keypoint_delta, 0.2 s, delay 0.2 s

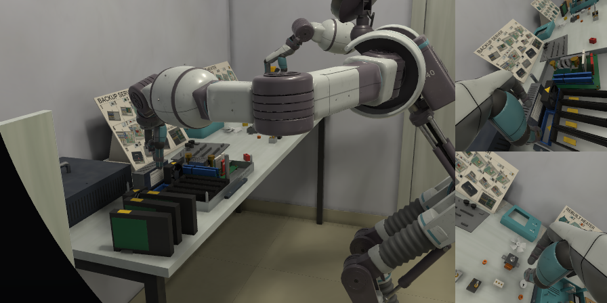R 201 314 2074, 0 100 0, -92 0 39, 2, tips 21 42 153, 24 74 155, 9 54 93. L -225 416 1327, 0 100 4, 30 4 -95, 30, tips 21 -22 153, 22 -91 155, 9 -54 93. Base. Camera 1325, -1 29 96, 100 4 0

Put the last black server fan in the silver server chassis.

R500500500496500501504500498t500500500i500500500m500500500 L488499457506499510483499488t500497500i500501500m499500500 B500500500
